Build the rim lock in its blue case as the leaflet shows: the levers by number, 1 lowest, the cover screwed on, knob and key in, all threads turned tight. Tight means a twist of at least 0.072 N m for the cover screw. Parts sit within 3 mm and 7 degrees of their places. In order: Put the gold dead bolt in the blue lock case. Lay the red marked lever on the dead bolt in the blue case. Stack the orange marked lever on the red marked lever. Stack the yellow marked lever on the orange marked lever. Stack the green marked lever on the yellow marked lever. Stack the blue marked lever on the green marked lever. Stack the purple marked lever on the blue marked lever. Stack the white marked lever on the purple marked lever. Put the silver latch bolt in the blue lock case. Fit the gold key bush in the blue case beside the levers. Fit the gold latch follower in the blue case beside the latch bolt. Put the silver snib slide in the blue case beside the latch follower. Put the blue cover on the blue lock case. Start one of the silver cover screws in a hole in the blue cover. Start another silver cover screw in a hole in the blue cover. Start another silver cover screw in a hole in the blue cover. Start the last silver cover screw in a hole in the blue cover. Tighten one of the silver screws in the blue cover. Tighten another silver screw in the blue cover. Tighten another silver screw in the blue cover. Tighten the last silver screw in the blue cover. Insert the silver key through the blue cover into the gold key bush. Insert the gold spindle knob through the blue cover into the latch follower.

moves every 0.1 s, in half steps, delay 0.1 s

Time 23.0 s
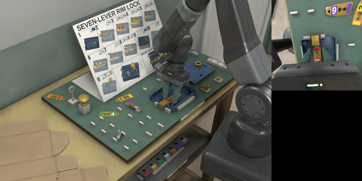C537 R537707510492598482428507569036e553563490

R502488500
R500474498
R500460498
R496454498500502500504
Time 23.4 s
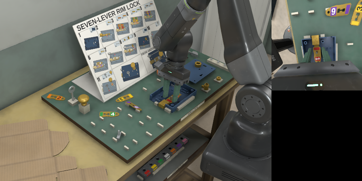C537 R537702511492598482428507569034e557560486

R466456496500510498500
R432464493500518496500
R407474490501526494500
R396480491503530494500
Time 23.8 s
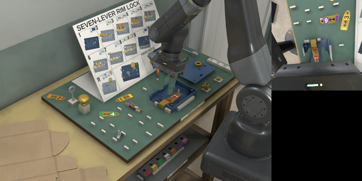C537 R524694510493598483437509578038e556558479

R392484490503532494500
R393486488501532494500
R392486490501534494500
R392486490503536494500
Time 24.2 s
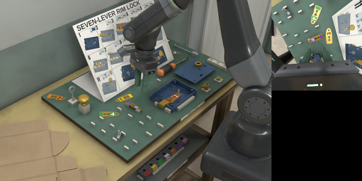C537 R503692508494599486456510589038e546561476

R393486488503538494500
R393486488503540494500
R395486488503542494500
R395486488505544494500
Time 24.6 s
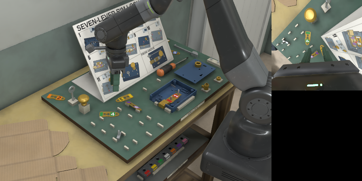C537 R476688506496599490488510599038e535567473

R394492492505544494500
R393498500504540496500
R394508510506532497500
R395516519506526499500
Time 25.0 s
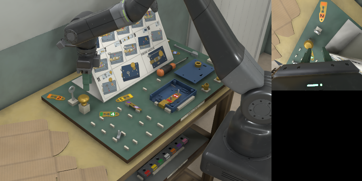C537 R453688506498600495517505598038e522578472

R400528529504518498500
R405534536504510498500
R415542539506506499500
R426544534504504500500
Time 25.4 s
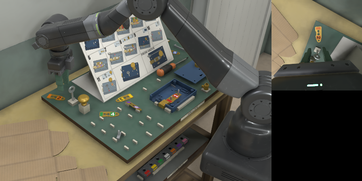C537 R432696513500600499527501596038e507597476

R449542525504502500500
R472534515
R491518505
R500504502500500502500
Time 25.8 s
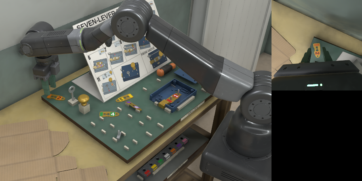C537 R424703517501600500528499596038e501609478

hold
R502498500
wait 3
R504498500
hold
hold
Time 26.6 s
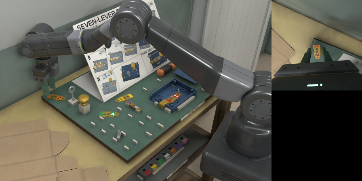C537 R424703517500600500528500596038e501609478

hold
R502512500
R500524498
R500528498
R502520500500500500462
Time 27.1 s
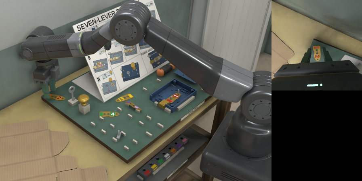C537 R424708517500600500528500596038e500612478

R504510500
R502502500
hold
hold
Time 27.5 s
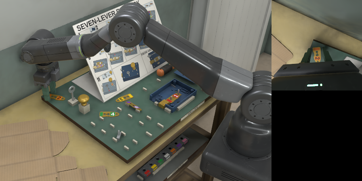C537 R424709517500600500528500596027e499612478

hold
R502496500
R502486500
R504472500
R508450497500494502500
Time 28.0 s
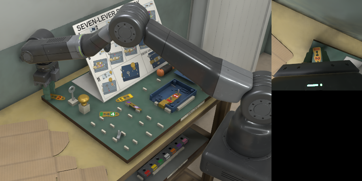C537 R424706517500600500528500596027e500611478

R519434494500484500500
R538422484500464500500
R559420476500442500500
R578426470500428500500
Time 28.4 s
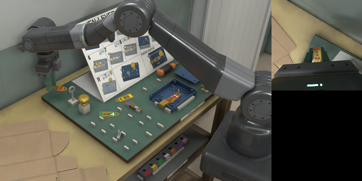C537 R431691514499600500502500600027e508595475

R590440470500422498500
R597458475500428498500
R603472479498438498500
R608486488498452498500
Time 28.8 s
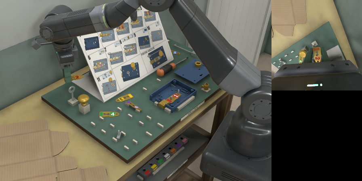C537 R449682508500600500456499590027e523576471

R611498494500466500500
R611508500500478500500
R608514504500486498500
R608520506500492498500
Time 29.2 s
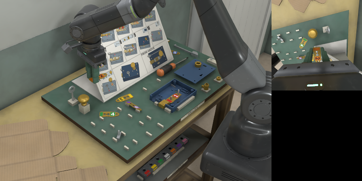C537 R475683507500600500435500576027e537565470

R608522506500494500500
R608522508500496500500
R608522508500496498500
R608522508500496498500
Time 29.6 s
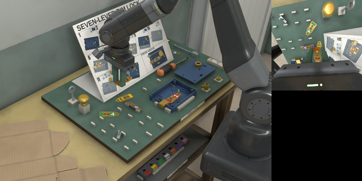C537 R498688509500600500432500573027e547560471

R608522508500496500500
R608524506500494500500
R606524506
R602524507500496498500
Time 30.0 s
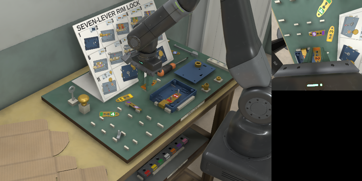C537 R521693510500600500429500571027e555557473

R592524506500496498500
R568524503502496500500
R544522501
R520514500
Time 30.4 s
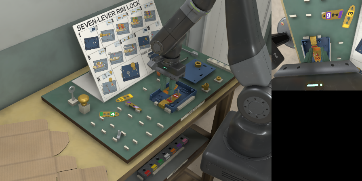C537 R537699511500600500428500569027e557556477

R506504501
hold
hold
R500506498
